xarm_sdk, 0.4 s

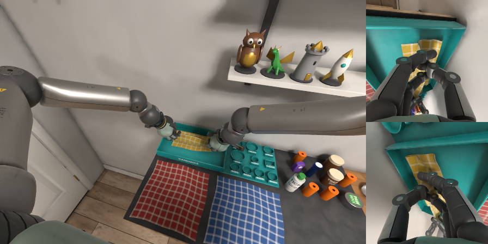R 622 32 70, 47 22 -86, -88 11 -45, 0, tips 0 0 143, 23 -8 143, 0 12 150, -23 -6 143. L 624 229 70, 47 -21 -86, 88 11 46, 0, tips 0 -2 142, 23 8 142, 0 -15 150, -23 8 143. Base. Camera 135 27 650, 69 22 -69, 31 -95 0
right.set_servo_cartesian([621.9, 31.9, 70.3, -152.1, 14.1, -90.0])
right.set_gripper_position(0)
right.move_thumb(0.0, 0.0, 142.7)
right.move_index(23.0, -7.7, 142.6)
right.move_middle(0.0, 12.2, 149.9)
right.move_ring(-23.0, -5.8, 142.7)
left.set_servo_cartesian([623.5, 228.8, 69.7, 151.7, 13.8, 89.7])
left.set_gripper_position(0)
left.move_thumb(0.0, -2.4, 142.1)
left.move_index(23.0, 8.1, 142.4)
left.move_middle(0.0, -15.3, 150.1)
left.move_ring(-23.0, 7.8, 143.0)
base.move(0.0, 0.0, 0.0)

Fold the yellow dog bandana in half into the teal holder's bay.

right.set_servo_cartesian([617.9, 31.5, 66.0, -153.3, 14.1, -89.9])
right.set_gripper_position(2)
right.move_thumb(0.0, 10.7, 136.4)
right.move_index(23.0, -8.4, 142.7)
right.move_middle(0.0, -6.2, 142.5)
right.move_ring(-23.0, -5.3, 143.2)
left.set_servo_cartesian([619.9, 227.9, 64.9, 152.9, 13.8, 90.1])
left.move_thumb(0.0, -12.1, 136.6)
left.move_index(23.0, 7.8, 142.5)
left.move_middle(0.0, 4.1, 142.4)
left.move_ring(-23.0, 7.7, 142.4)
